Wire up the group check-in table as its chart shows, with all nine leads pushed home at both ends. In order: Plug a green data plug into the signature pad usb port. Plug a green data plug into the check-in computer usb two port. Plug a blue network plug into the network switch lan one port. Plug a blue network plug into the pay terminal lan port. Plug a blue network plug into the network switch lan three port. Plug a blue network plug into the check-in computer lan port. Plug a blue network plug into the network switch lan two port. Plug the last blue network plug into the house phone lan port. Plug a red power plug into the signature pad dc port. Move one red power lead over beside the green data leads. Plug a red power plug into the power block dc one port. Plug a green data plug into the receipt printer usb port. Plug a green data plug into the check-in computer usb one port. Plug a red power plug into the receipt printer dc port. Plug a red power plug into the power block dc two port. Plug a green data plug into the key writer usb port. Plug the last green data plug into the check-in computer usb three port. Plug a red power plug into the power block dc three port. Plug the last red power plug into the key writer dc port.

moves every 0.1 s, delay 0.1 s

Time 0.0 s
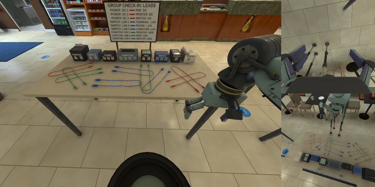C545 R559583298500600500598500481120e581548214 E510545

hold
B503499501
B509496502
B518491504
B528486506
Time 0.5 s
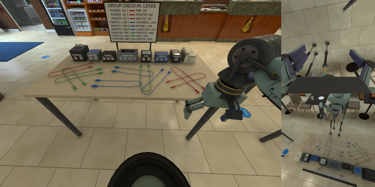C545 R559583298500600500598500481120e581548213 E510545

B536483509
B544480511
B550478512
B555475512
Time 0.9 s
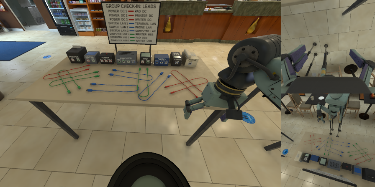C545 R559583298500600500598500481120e580548211 E510545

B558473513
B559473514
B559473514
B559473514
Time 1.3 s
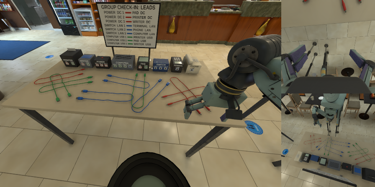C545 R559583298500600500598500481120e581548214 E510545

B557474514
B554475513
B548477511
B542480510
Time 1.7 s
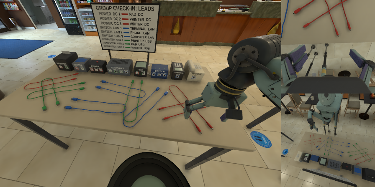C545 R559584298500600500598500481120e579547211 E510545

B536483509
B527488506
B519492504
B509496502
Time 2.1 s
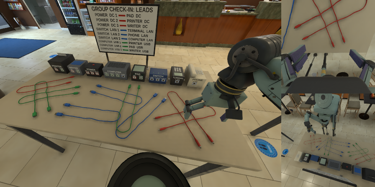C545 R559584298499600500598500481120e581547214 E510545

hold
hold
hold
hold
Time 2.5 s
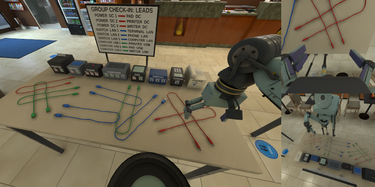C545 R559583298500600500598500481120e581548214 E510545

hold
E492500
E474501
E459502
E459503
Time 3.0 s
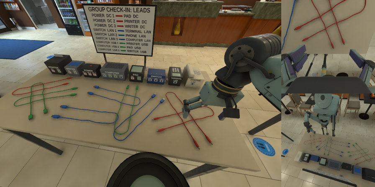C545 R554583301500600500599500487120e582548219 E507545

hold
hold
hold
hold
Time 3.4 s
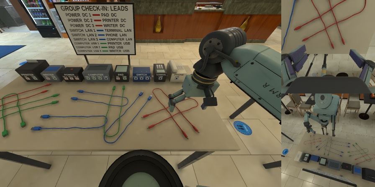C546 R545583308500600500600500499120e582547229 E500546

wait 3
R499500500
R496500502501501502500
R490500505502502504500e500500501
R482499508503503508500e500499502
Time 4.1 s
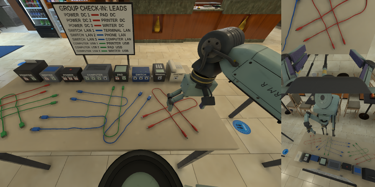C546 R544583308498600501600502498120e582548230 E500546

R473498511504504511500e501500504
R466495514505506515500e501501504
R459492516505508519500e501502505
R452486518504510523500e501501506
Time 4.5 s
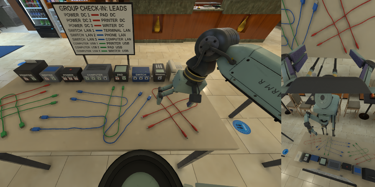C546 R528581315476597509596525489120e582547232 E500546

R446480519503512527500e501501507
R443473519501514530500e502502508
R442464520499516533500e502502508
R442455521496518536500e502503509
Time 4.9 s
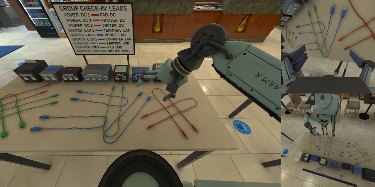C546 R504569324441578520573562471120e583546236 E500546

R447448521493519539500e502505509
R453440522489519542500e502504509
R462435524486519543500e502504510
R472433527482520544500e502505511
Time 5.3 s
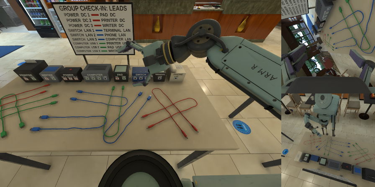C546 R483544334413537533515583446120e583546241 E500546

R484436528479519543500e502505511
R495439531477518544500e502506512
R505446534476517544500e502506512
R514455536474516543500
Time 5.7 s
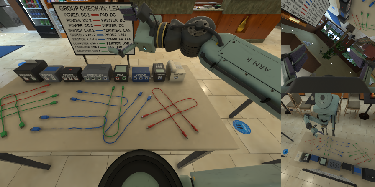C546 R479521345413500549460556428120e583546244 E500546

R521465537474515541500
R525476535475514538500
R527486534475513536500
R527494531476512533500
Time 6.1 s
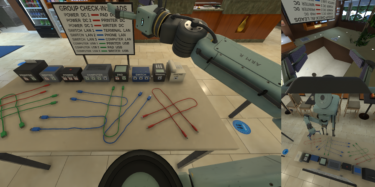C546 R488507361434477571429492431120e583547249 E500546

R526502527478511529500
R523507522481510526500e500504510
R520510518483509522500e501505509
R517511515485508518500
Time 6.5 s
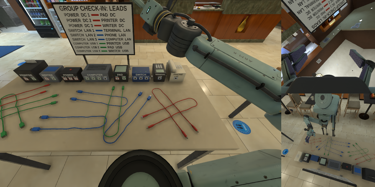C546 R499509372456478587434442452120e583547253 E500546

R513510511488507514500
R510509507491505510500
R506506504495503506500
R503503502498502503500
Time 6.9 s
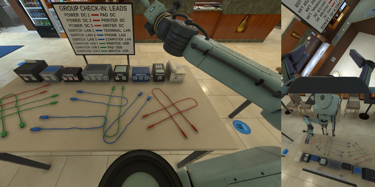C546 R505513376467485593444424468120e583547255 E500546

hold
hold
hold
hold
R508506503495503507460
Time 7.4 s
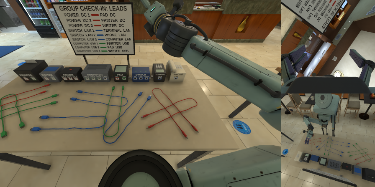C546 R505513377469485594445423469120e583548255 E500546

R517514506489507514460
R526524508483511522460
R530533509478514529460
R525542514474515533460
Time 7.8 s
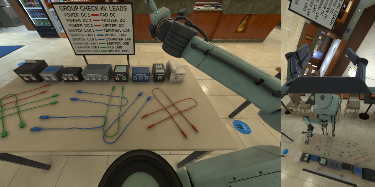C546 R515523380486501599471404497096e583550256 E500546

R516547518473515534460e494495522
R506553518472516534460e491492528
R498555513471517531460e489492532
R491558506469518529462e486491535
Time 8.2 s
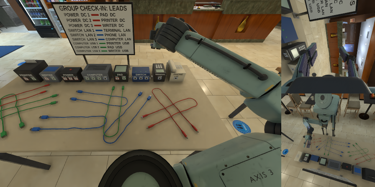C546 R519543386498533594519407533064e581548264 E500546

R485560498467519527500e484492535
R480558488466521523500e481491536
R476556479464522519500e479495539
R473551469462523515500e477504544
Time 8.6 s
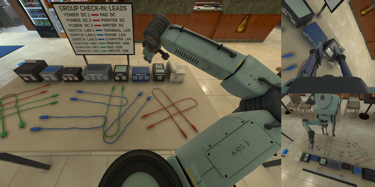C546 R512569384501575566564448557031e575545280 E500546

R470545463461523510500
R460537468465525507500
R450529480472527505500
R439524497481529505500e452498545
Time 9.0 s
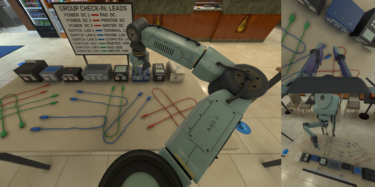C546 R496588370503598517589490544031e563546299 E500546

R434523510489529505500e449500542
R447525514495523503500
R467528514498514501500
R485528514499507501500
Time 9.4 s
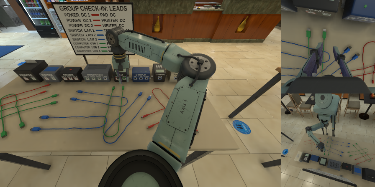C546 R472599373501600500600499509031e543547317 E500546

R495524512
R500513507
hold
R501500501
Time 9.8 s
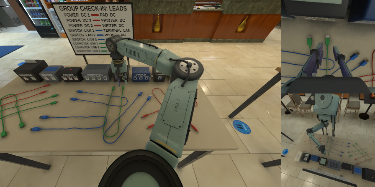C546 R469607377500600499600500505031e539553321 E500546

hold
R500502500
R499513500501502500500e501502500
R499525499501503500500e502507501
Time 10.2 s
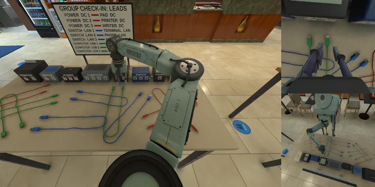C546 R469608377500600500600500505031e539553321 E500546

R499526499500502500500e502511502
R500520500e502510502
R500511500e501505501
hold
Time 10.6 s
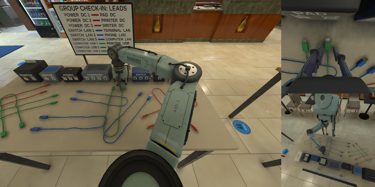C546 R469618377501600500600499502031e540557322 E500546

hold
R500500500500500500469
hold
hold
hold
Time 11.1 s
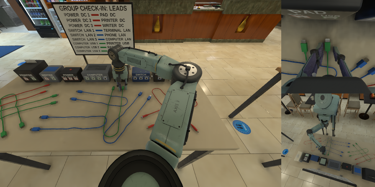C546 R469618377500600500600500502028e540557322 E500546

hold
hold
hold
hold
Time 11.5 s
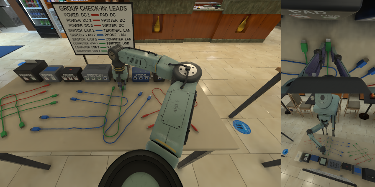C546 R469618377500600500600500502015e540557322 E500546

hold
hold
R500482500501500500500
R500467501503500500500
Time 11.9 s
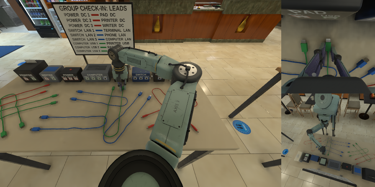C546 R469618377500600500600500502015e540557322 E500546

R502474507502501500500
R503493513
R501505519500501500500e491502505
R500507520e490503506
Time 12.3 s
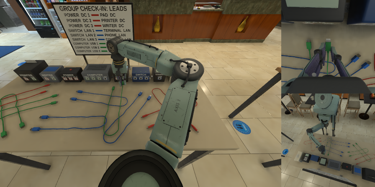C546 R469609380500600502600500501015e539553322 E500546

R500504513e494501503
Re499501501
hold
hold
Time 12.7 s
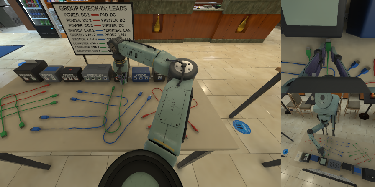C546 R470611386500600503600500500015e536554323 E500546

hold
hold
R499500501
R499501503
R499501505
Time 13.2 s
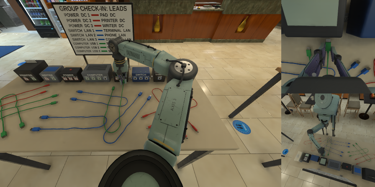C546 R469611386500600503600500500015e536555323 E500546

R499500506
R500500505
R500500505
R500500505
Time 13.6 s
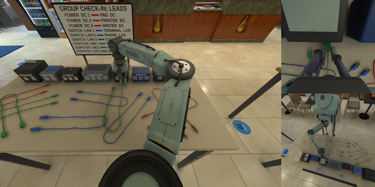C546 R469611388500600503600500500015e534555324 E500546

R500500505
R500500506
R500500507
R501500508
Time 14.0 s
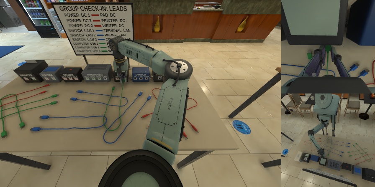C546 R469611390501600501600499501015e532556326 E500546

R501500509
R501500510
hold
R501501505
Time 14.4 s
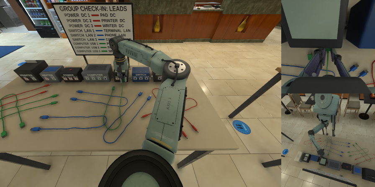C546 R469611391500600501600500501015e531556326 E500546

R501501502
R501501501
R501500501501500500500
hold
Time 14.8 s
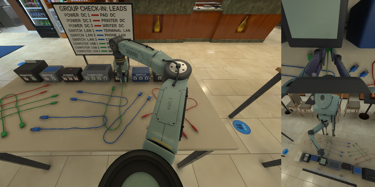C546 R469611391500600502600500501015e532556325 E500546

hold
R501500501500500500516
hold
hold
hold
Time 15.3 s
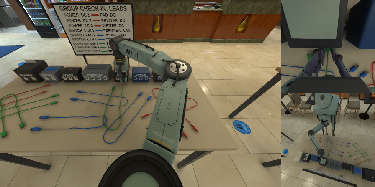C546 R469611391500600502600500501023e532556325 E500546

hold
hold
R500496497
R500486490499500500500e502489496
R496480481498501500500
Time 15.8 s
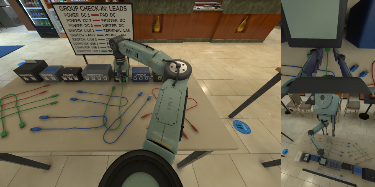C546 R469610390500600502600500501031e533554324 E500546

R487486470498502500500
R476496468499503500500
R467502477499504500500e487495504
R466504489499504500500
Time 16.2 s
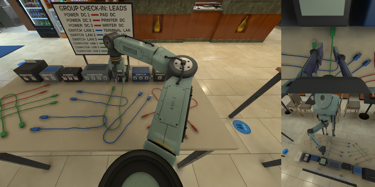C546 R464605380500600501600500498031e534551323 E500546

R472504494500503500500
R482503496
R492501498
R498500499
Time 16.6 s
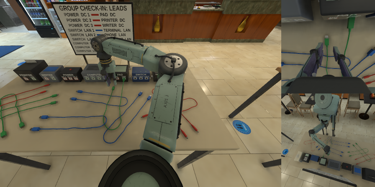C546 R452606376501600500600499494031e526551326 E500546

hold
R500500500
R500506500
R501519500500498500500
R501527500500497500500e502511503
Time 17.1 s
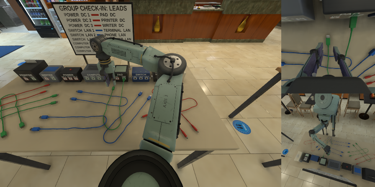C546 R451608376500600500600500494031e527553327 E500546

R500526500e503510502
R500518500e501508502
R500509500e500504501
hold
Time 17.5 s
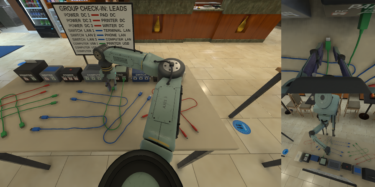C546 R451618376501600500600499497031e527556327 E500546

hold
R500500500500500500469
hold
hold
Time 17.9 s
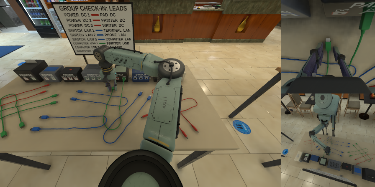C546 R451618376500600500600500497028e527556327 E500546

hold
hold
hold
hold
